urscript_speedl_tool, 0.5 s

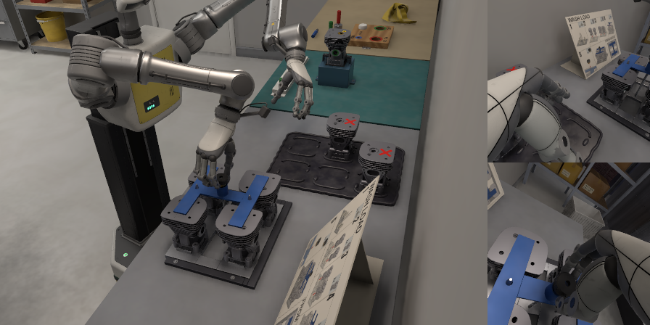R -103 692 876, 0 100 0, -62 0 -79, 35, tips 15 26 133, 26 77 135, 6 78 135, -11 76 132. L 84 682 1201, -46 82 -34, -59 0 81, 104, tips 9 10 133, 24 -110 136, 6 -112 136, -11 -112 132. Base. Camera 885, -4 59 80, 100 6 0

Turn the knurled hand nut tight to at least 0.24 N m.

speedl(in_tool([-0.004, 0.001, 0.001, 0.01, -0.01, -2.09]), a=5) # right
rq_move(163) # right
set_thumb([0.000, -0.002, 0.001]) # right
set_index([-0.002, 0.002, 0.000]) # right
set_middle([0.000, 0.000, 0.000]) # right
set_ring([0.000, 0.001, -0.001]) # right
speedl(in_tool([0.000, 0.000, 0.001, 0.00, 0.00, 0.00]), a=5) # left
rq_move(0) # left
set_thumb([0.000, 0.000, 0.000]) # left
set_index([0.000, 0.000, 0.000]) # left
set_middle([0.000, 0.000, 0.000]) # left
set_ring([0.000, 0.000, 0.000]) # left
set_base([0.000, 0.000, 0.000])
